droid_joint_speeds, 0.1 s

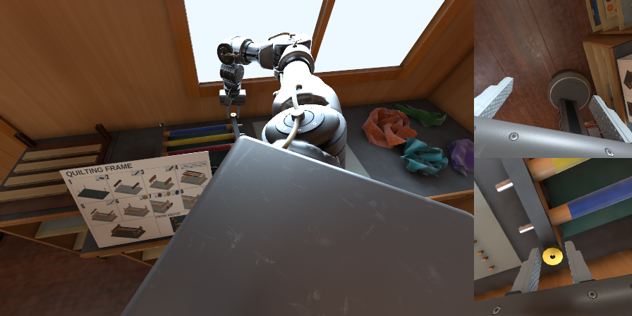R joints 67 77 -78 69 -79 -1 144, 400 -682 129, -1 0 -100, 89 46 -1, 35. L joints 135 33 -130 94 -76 35 142, 539 333 418, 0 0 -100, 0 -100 0, 110. Torso joints 863. Base. Head -64 53. Camera 82 -67 701, 26 -55 -80, -90 -44 0

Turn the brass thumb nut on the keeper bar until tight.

[0.04, 0.03, -0.08, 0.10, 0.03, 0.00, -1.83, 0.68, 0.00, 0.01, 0.00, 0.01, 0.00, 0.00, 0.00, 0.00, 0.000, 0.000, 0.000, 0.00, 0.00, 0.00]
